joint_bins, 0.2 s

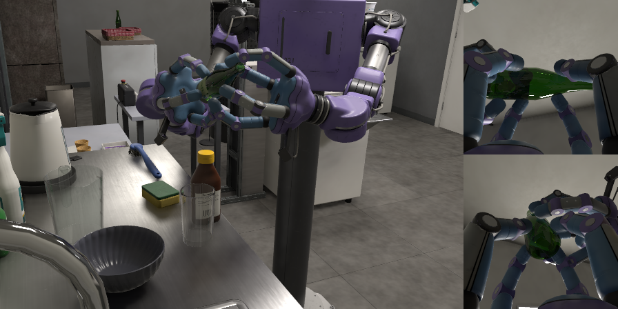R joints 27 19 91 112 -46 -129, 789 -217 333, 72 64 27, -69 68 24, 44, tips 0 -31 179, 33 0 179, 0 33 179, -32 0 179. L joints 57 -16 42 -102 65 -2, 835 -174 360, 34 -89 31, 93 27 -25, 66, tips 0 40 179, 47 2 179, -3 -46 179, -39 0 179. Camera 1672 -57 522, -93 -12 -34, -13 99 2

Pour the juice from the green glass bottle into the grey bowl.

125 131 131 131 129 128 38 128 128 128 128 128 128 128 128 128 128 128 128 121 131 140 124 131 133 143 128 139 127 140 128 127 130 118 127 117 128 128
